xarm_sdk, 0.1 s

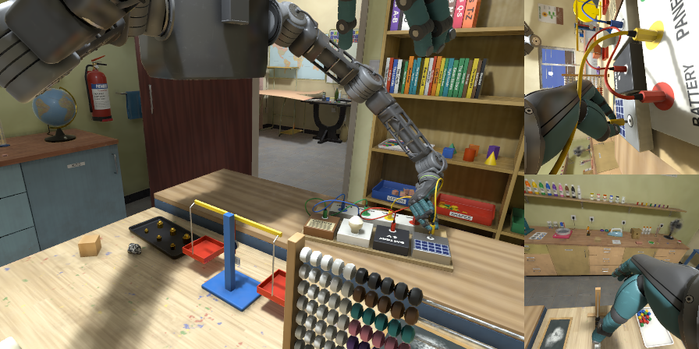R 616 -205 565, 10 44 -89, 98 -19 1, 96, tips 15 -12 123, 21 106 124, 4 106 125, -13 107 122. L 504 420 83, 68 -29 -67, 36 93 -4, 1, tips 16 -36 124, 16 -59 125, 7 -45 63, -10 -43 55. Base. Camera 800 -549 539, -69 64 -33, 68 74 2
right.set_servo_cartesian([616.0, -204.9, 564.9, 179.1, -26.6, 79.5])
right.set_gripper_position(850)
right.move_thumb(14.9, -12.0, 123.1)
right.move_index(21.1, 105.6, 124.2)
right.move_middle(3.9, 106.3, 125.3)
right.move_ring(-12.6, 106.7, 121.6)
left.set_servo_cartesian([504.2, 419.7, 83.2, -176.9, 47.9, 161.3])
left.set_gripper_position(8)
left.move_thumb(15.8, -35.8, 124.0)
left.move_index(16.5, -58.5, 125.4)
left.move_middle(6.8, -44.9, 62.5)
left.move_ring(-10.0, -43.4, 55.4)
base.move(0.0, 0.0, 0.0)

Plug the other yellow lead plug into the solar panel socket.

right.set_servo_cartesian([616.1, -204.8, 565.4, 179.1, -26.6, 79.5])
left.set_servo_cartesian([505.4, 418.4, 79.8, -177.2, 45.8, 161.0])
left.set_gripper_position(0)
left.move_thumb(17.7, -51.6, 118.9)
left.move_index(18.7, -42.5, 118.7)
left.move_middle(6.8, -44.9, 63.3)
left.move_ring(-10.0, -43.5, 55.5)
base.move(0.1, 0.0, 0.0)
